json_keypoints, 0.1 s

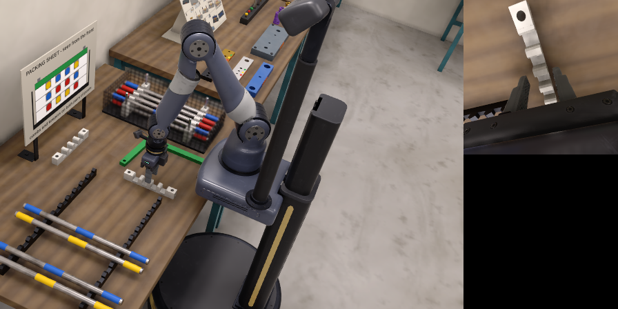R 328 150 858, 0 0 -100, 2 -100 0, 40. Base. Camera -166 1386 2137, 14 -76 -64, -91 -35 21
{"arm": {"points": [328.2, 150.0, 977.6, 327.4, 180.3, 857.7, 328.3, 120.6, 857.5]}, "base": [0.0, 0.0, 0.000]}

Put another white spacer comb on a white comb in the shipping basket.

{"arm": {"points": [327.5, 150.1, 952.1, 327.2, 180.5, 832.3, 328.2, 120.8, 832.0]}, "base": [0.0, 0.1, 0.000]}
